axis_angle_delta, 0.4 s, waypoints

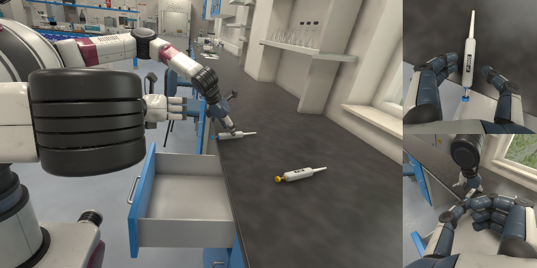R 538 169 1021, 74 65 -20, 68 -68 28, 0, tips 0 0 145, 23 11 108, 0 11 108, -23 11 108. L 730 309 899, 51 18 -84, 34 -94 0, 47, tips 0 33 145, 23 -31 147, 0 -32 147, -23 -100 131. Camera 541 -482 1257, 9 89 -44, 99 -6 9

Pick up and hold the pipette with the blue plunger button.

right position: 0.0 0.0 -0.1; rotation: 0.04 0.55 0.84 0.1; thumb: 0.0 -0.1 -0.1; index: 0.0 0.0 0.0; middle: 0.0 0.0 0.0; ring: 0.0 0.0 0.0
left position: 1.1 0.4 -2.9; gripper: 2.8; thumb: 0.0 -0.8 -0.1; index: 0.0 0.7 -0.1; middle: 0.0 0.7 -0.1; ring: 0.0 -0.2 -0.1
